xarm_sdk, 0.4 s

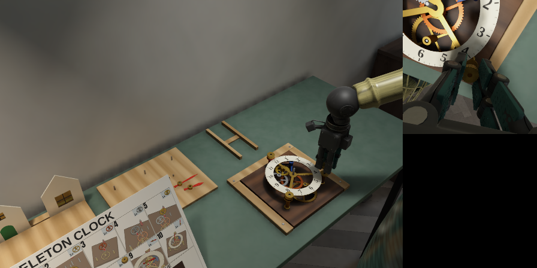R 550 -379 107, 0 1 -100, 21 -98 -1, 20. Base. Camera 79 381 918, 65 -41 -64, -56 -83 -3
arm.set_servo_cartesian([550.1, -378.6, 107.2, -179.6, 0.0, 12.0])
arm.set_gripper_position(152)
base.move(0.0, 0.0, 0.0)

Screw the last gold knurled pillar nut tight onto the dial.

arm.set_servo_cartesian([550.4, -381.1, 97.4, -179.7, -0.2, 20.8])
arm.set_gripper_position(104)
